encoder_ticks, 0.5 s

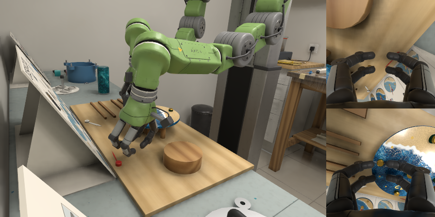R joints -26 10 33 67 125 142 42, 499 10 66, -1 0 -100, -33 94 1, 23, tips 18 -20 130, 18 19 131, -18 19 131, -18 -19 130. L joints 6 19 38 39 48 -112 -128, 620 206 39, 8 -20 -98, 93 36 0, 22, tips 18 19 131, 18 -19 130, -18 -19 130, -18 19 130. Torso joints 731. Base. Camera 851 661 340, -54 -76 -35, -83 56 6
1750,2156,2420,2815,3470,3665,2521,23,18,-20,130,18,19,131,-18,19,131,-18,-19,130,2119,2259,2477,2494,2599,770,597,22,18,19,131,18,-19,130,-18,-19,130,-18,19,130,731,0,0,2048

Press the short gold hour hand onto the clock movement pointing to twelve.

1751,2156,2420,2815,3470,3665,2520,23,18,-20,130,18,19,131,-18,18,131,-18,-19,130,2054,2225,2540,2482,2518,781,936,22,18,19,130,18,-19,130,-18,-20,130,-18,19,130,731,0,0,2048
